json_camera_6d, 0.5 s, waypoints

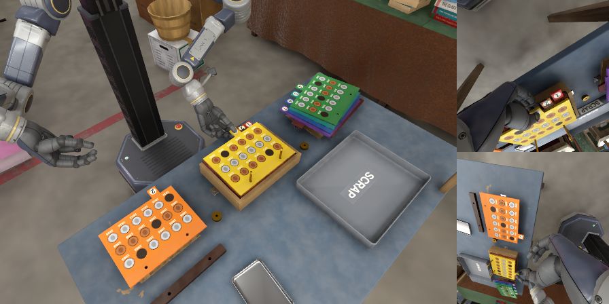R -325 -3 665, 96 -4 27, -18 64 75, 19, tips 15 30 124, 24 64 125, 6 64 125, -10 40 66, -22 40 59. L 14 -66 905, 76 56 -33, 6 -56 -83, 1, tips 15 -39 124, 23 -55 125, 7 -54 126, -10 -40 66, -21 -39 59. Base. Camera 727, -2 -62 -79
{"right": {"position": [-0.325, -0.003, 0.665], "rotation": [0.200, 0.767, -0.610, -0.179, 0.641, 0.747], "gripper": 0.019, "thumb": [0.015, 0.030, 0.124], "index": [0.024, 0.064, 0.125], "middle": [0.006, 0.064, 0.125], "ring": [-0.010, 0.040, 0.066], "little": [-0.022, 0.040, 0.059]}, "left": {"position": [0.014, -0.066, 0.905], "rotation": [0.653, -0.604, 0.456, 0.057, -0.562, -0.825], "gripper": 0.001, "thumb": [0.015, -0.039, 0.124], "index": [0.023, -0.055, 0.125], "middle": [0.007, -0.054, 0.126], "ring": [-0.010, -0.040, 0.066], "little": [-0.021, -0.039, 0.059]}, "base": [0.000, 0.000, 0.000]}

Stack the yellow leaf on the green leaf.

{"right": {"position": [-0.325, -0.003, 0.665], "rotation": [0.200, 0.767, -0.609, -0.181, 0.640, 0.747], "gripper": 0.019, "thumb": [0.015, 0.029, 0.124], "index": [0.024, 0.065, 0.125], "middle": [0.007, 0.064, 0.125], "ring": [-0.010, 0.040, 0.066], "little": [-0.022, 0.040, 0.059]}, "left": {"position": [0.015, -0.067, 0.903], "rotation": [0.654, -0.580, 0.486, 0.042, -0.613, -0.789], "gripper": 0.000, "thumb": [0.022, -0.081, 0.096], "index": [0.019, -0.031, 0.113], "middle": [0.004, -0.028, 0.109], "ring": [-0.010, -0.040, 0.060], "little": [-0.021, -0.039, 0.054]}, "base": [0.000, 0.000, 0.000]}
